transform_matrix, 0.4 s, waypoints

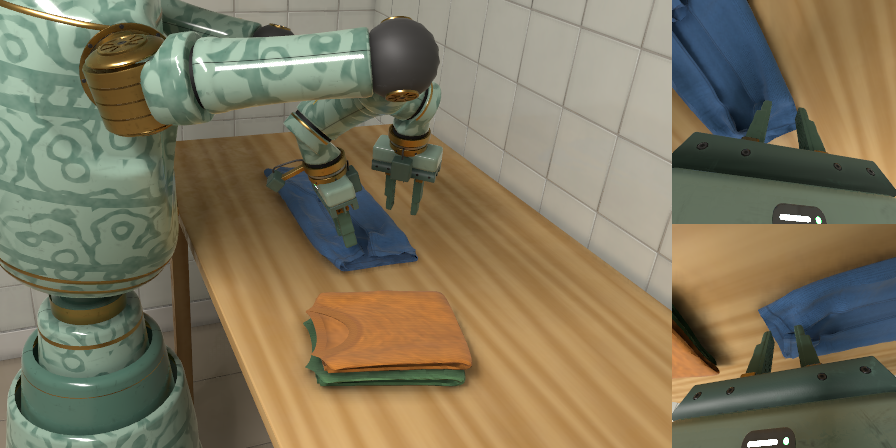R 417 -134 57, 32 -1 -95, 6 100 1, 30. L 540 -96 80, 10 14 -99, 76 -65 -2, 35. Base. Camera -13 -1089 632, 35 81 -47, 93 -36 7
right matrix: -0.944 0.057 0.325 0.417 0.057 0.998 -0.010 -0.134 -0.325 0.010 -0.946 0.057; gripper: 0.030
left matrix: 0.647 0.756 0.098 0.540 0.744 -0.654 0.136 -0.096 0.166 -0.015 -0.986 0.080; gripper: 0.035
base: 0.000 0.000 0.000

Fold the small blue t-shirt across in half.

right matrix: -0.924 0.065 0.376 0.416 0.062 0.998 -0.020 -0.133 -0.376 0.005 -0.927 0.051
left matrix: 0.901 0.395 0.179 0.532 0.386 -0.919 0.083 -0.124 0.197 -0.006 -0.980 0.062
